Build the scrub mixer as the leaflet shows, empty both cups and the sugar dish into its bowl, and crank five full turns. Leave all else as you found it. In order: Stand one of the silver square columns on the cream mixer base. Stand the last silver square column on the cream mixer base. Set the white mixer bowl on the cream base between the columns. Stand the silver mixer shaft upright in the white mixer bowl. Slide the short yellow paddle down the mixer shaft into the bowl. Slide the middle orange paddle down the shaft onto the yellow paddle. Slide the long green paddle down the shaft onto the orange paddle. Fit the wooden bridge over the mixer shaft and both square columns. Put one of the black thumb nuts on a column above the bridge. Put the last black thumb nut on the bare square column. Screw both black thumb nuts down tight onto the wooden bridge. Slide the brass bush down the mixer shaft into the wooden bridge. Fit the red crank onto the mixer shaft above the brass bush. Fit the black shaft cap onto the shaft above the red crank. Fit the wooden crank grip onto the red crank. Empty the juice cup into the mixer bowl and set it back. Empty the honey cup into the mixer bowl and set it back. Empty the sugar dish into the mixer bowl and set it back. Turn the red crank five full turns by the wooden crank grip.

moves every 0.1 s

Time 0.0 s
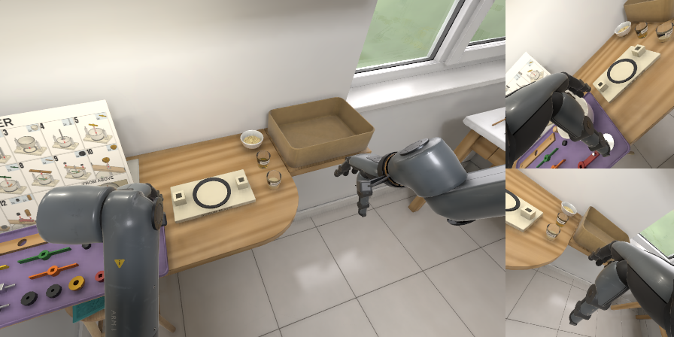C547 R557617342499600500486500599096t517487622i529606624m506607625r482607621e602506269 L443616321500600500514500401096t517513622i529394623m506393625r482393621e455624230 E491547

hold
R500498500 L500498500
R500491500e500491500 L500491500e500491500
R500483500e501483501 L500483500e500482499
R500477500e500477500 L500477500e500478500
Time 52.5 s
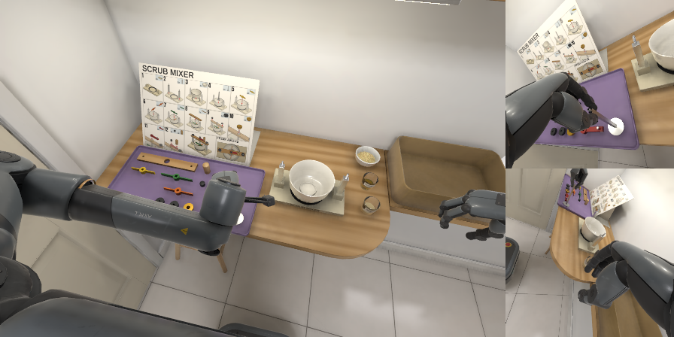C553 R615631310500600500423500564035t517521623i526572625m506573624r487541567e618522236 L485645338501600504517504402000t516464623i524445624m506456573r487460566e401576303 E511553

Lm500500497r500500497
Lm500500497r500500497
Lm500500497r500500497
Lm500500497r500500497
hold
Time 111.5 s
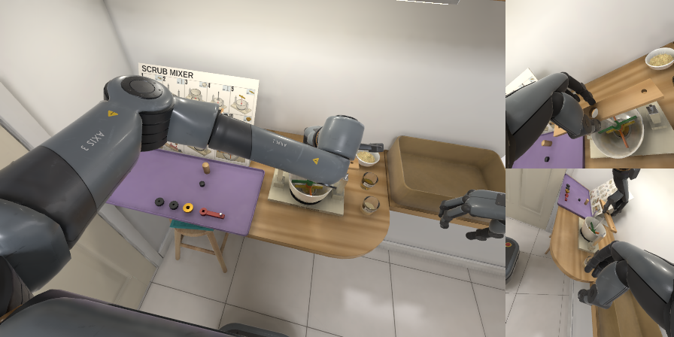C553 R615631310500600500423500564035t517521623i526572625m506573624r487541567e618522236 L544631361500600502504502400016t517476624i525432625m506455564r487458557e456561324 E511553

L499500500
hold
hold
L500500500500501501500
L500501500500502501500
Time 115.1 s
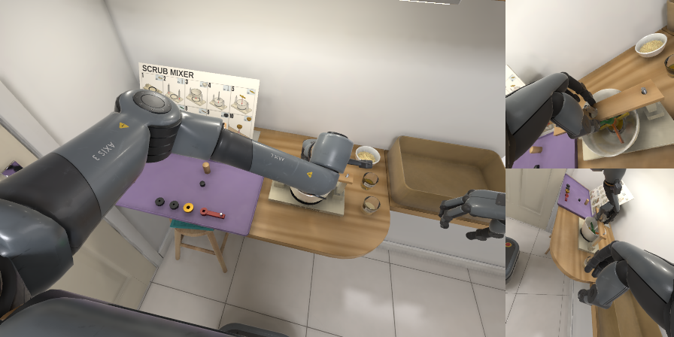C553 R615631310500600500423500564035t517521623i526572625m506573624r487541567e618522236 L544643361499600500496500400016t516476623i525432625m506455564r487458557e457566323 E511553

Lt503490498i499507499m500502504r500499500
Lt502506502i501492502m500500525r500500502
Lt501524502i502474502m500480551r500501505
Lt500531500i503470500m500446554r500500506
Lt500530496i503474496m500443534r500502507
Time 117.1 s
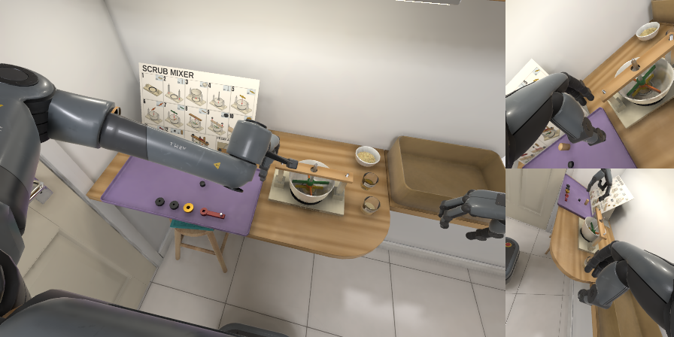C553 R615631310500600500423500564035t517521623i526572625m506573624r487541567e618522236 L507633357500600500467500406057t517493624i527420625m506420625r487460567e414553318 E511553

L453517494499510500500t500490500i500505500m500505500
L453518494499510500500t500499500i500502500m500501500e465493476
L454517494499511500500t501496499i500505499m500505499r500500499e468491475
L454517494499511500500t500498500i500501500m500502500r500501500e470491473
L453517493500510499500t500495500r500500501e473492474
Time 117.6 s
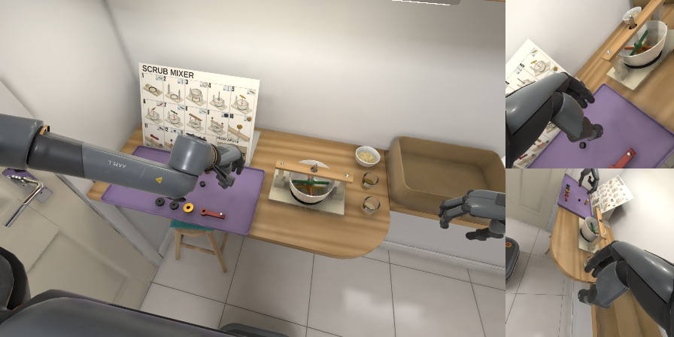C553 R615631310500600500423500564035t517521623i526572625m506573624r487541567e618522236 L481643354499600500448499414042t517485623i526426624m506426624r487460566e395550305 E511553

L453517494500510499500i500501500m500501500r500499500e477493474
L453518494499510500500t500491499i500505499m500504499r500499498
L453517494499510500500t500499500i500501500m500501500r500500499
L453517495500510500500i500498500m500498500r500501501
L454517494500511500500m500497501
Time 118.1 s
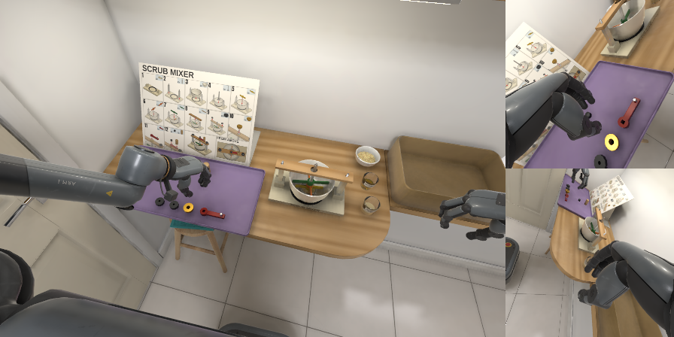C553 R615631310500600500423500564035t517521623i526572625m506573624r487541567e618522236 L456652351500600500433500426036t517480623i526427624m506427624r487460566e384547291 E511553

L454517494499511499500
L457517494499509499500
L470516496500506500500
L486514498500503500500
L496508500
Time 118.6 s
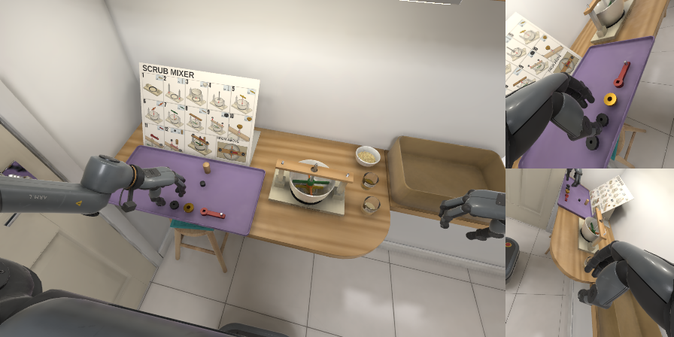C553 R615631310500600500423500564035t517521623i526572625m506573624r487541567e619522236 L437661349500600500423500436039t517481624i526425624m506425625r487460567e381551284 E511553

hold
L501500500
hold
L500501499
L500508500
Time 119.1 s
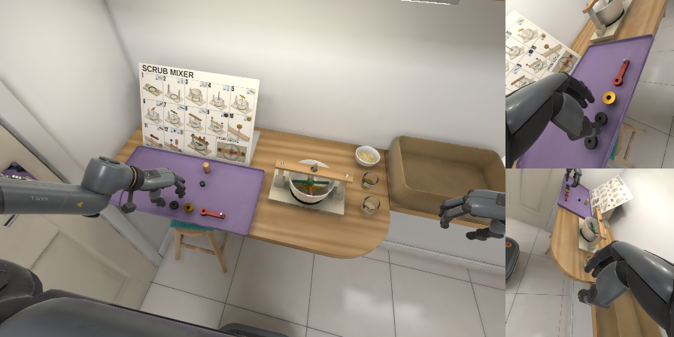C553 R615631310500600500423500564035t517521623i526572625m506573624r487541567e618522236 L437661349500600500423500436039t517481624i526425624m506425625r487460567e380552284 E511553

L500515501
L500518500500500501500
L501517500
L501513500
L500509499
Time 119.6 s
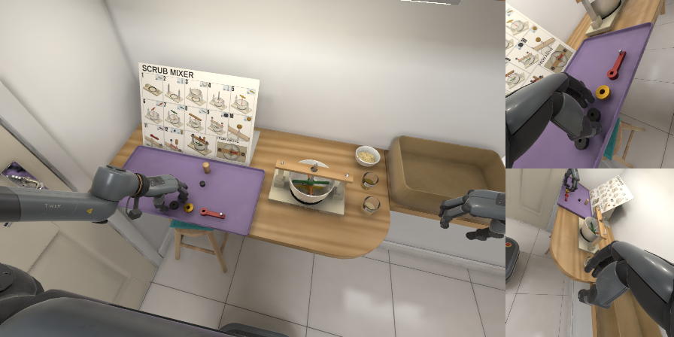C553 R615631310500600500423500564035t517521623i526572625m506573624r487541567e618522236 L437670349500600500423499436039t517481624i526425624m506425625r487460567e381559285 E511553

L500504500
hold
hold
Lt500496500i500502500m500503500
Lt500494500i500504500m500505500
Li500504500m500505500
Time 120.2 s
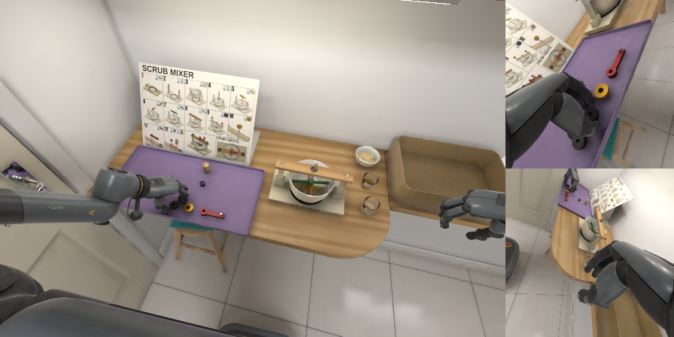C553 R615631310500600500423500564035t517521623i526572625m506573624r487541567e618522236 L437671349500600500423500436034t517478624i526427624m506428625r487460567e381560285 E511553

Lt500495500i500504500m500505500
Lt500496500i500504500m500505500
Lt500496500i500504500m500505500
Lt500496500i500504500m500505500
Lt500501500i500504500m500500499
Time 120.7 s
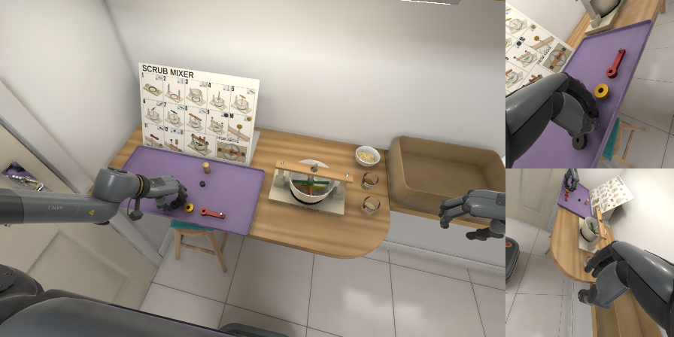C553 R615631310500600500423500564035t517521623i526572625m506573624r487541567e618522236 L437671349500600500423500436023t517473624i525433624m506434625r487460567e381560285 E511553

Li500504500m500500499
Li500502500
Lt500492499m500504500r500500499
Lt501488497i500502499m500506499r500500497
Lt501492498i500500499m500504499
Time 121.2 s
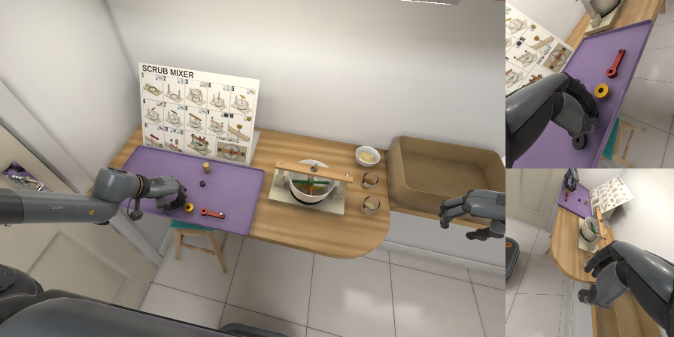C553 R615631310500600500423500564035t517521623i526572625m506573624r487541567e618522236 L437671349500600500423500436021t517472624i525435625m506435625r487460566e381560285 E511553

Lt501492498i500502499m500504498r500500497
Lt500492498i500504499m500505498r500500497
Lt500491498m500506498r500500497
Lr500500497
L500498500r500500497
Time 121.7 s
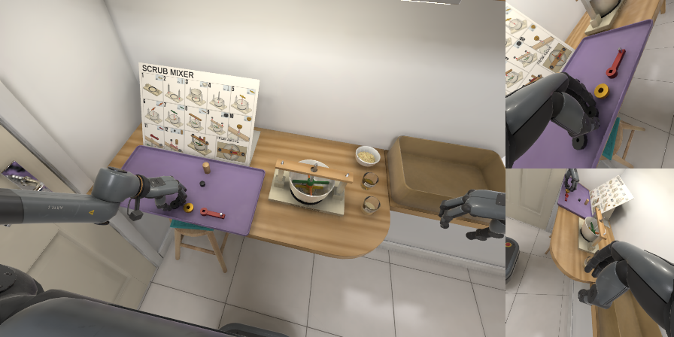C553 R615631310500600500423500564035t517521623i526572625m506573624r487541567e618522236 L437671349500600500423500436021t517472623i525435624m506435625r487460562e381560285 E511553

L500489500
L504478500r500499498
L518472500
L534471501
L544476503500499500500r500499498
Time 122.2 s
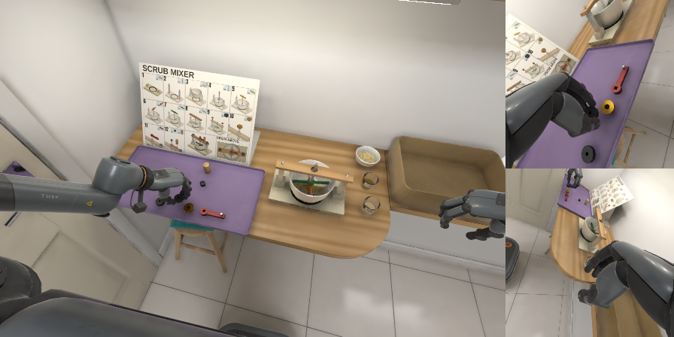C553 R615631310500600500423500564035t517521623i526572625m506573624r487541567e619522236 L445660349500600500423500436021t517472623i525435624m506435625r487459558e383551288 E511553

L548481504t500489498i500504499m500507498
L550483503499499500500t501489497i500505499r500499499
L550483503t501488497m500507497r500499499
L549483503500499500500
L549483503r500499500e523496525
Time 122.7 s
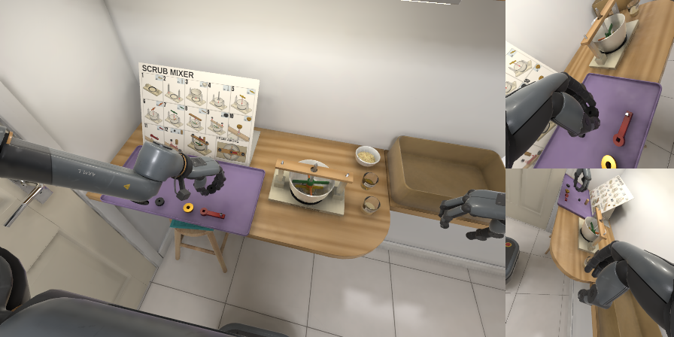C553 R615631310500600500423500564035t517521623i526572625m506573624r487541567e618522236 L469651350500600499424499435020t517471623i525435624m506435625r486458556e392546301 E511553

L550484503501499500500e526497526
L551483503e528497525
L550483503500499500500e530496524
L549483503e533495523
L549483503500499500500e534496521
